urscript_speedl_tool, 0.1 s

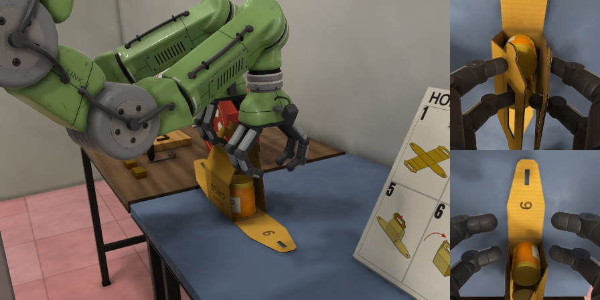R 56 313 863, 0 100 0, -90 0 -43, 47, tips 18 -32 131, 18 31 131, -18 31 130, -18 -32 131. L -18 302 1049, 0 100 0, 91 0 41, 37, tips 18 29 147, 18 -24 142, -18 -15 140, -18 12 135. Base. Camera 439, -2 29 96, 100 8 0

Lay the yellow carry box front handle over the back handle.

speedl(in_tool([0.000, 0.000, 0.000, 0.00, 0.00, 0.00]), a=5) # right
rq_move(160) # right
set_thumb([0.000, 0.000, 0.000]) # right
set_index([0.000, 0.000, 0.000]) # right
set_middle([0.000, 0.000, 0.000]) # right
set_ring([0.000, 0.000, 0.000]) # right
speedl(in_tool([-0.005, 0.007, 0.001, 0.00, -0.01, 0.11]), a=5) # left
rq_move(105) # left
set_thumb([0.000, 0.115, 0.009]) # left
set_index([0.000, -0.047, -0.009]) # left
set_middle([0.000, 0.127, -0.073]) # left
set_ring([0.000, -0.089, -0.051]) # left
set_base([0.000, 0.000, 0.00])
